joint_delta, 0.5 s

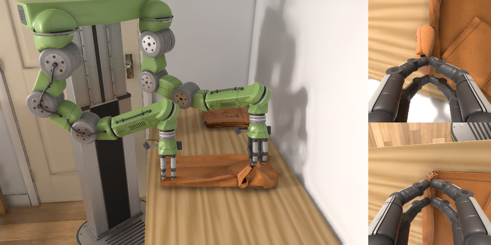R joints -49 -30 66 74 111 139 27, 362 23 832, 22 -16 -96, -78 57 -27, 0, tips 18 -6 147, 18 10 147, -18 9 147, -18 -7 147. L joints 19 -9 73 45 57 -121 -10, 561 293 881, 25 -19 -95, -77 56 -32, 0, tips 19 4 147, 18 -10 147, -18 -4 146, -18 5 146. Torso joints 678. Base. Camera 1112 -545 1554, -67 58 -46, 65 76 0

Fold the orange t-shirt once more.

R482496501503482501512500t500531480i500459472m500458470r500541470 L532456516533528506472500t499470479i500540472m500539470r500462473 B500500500
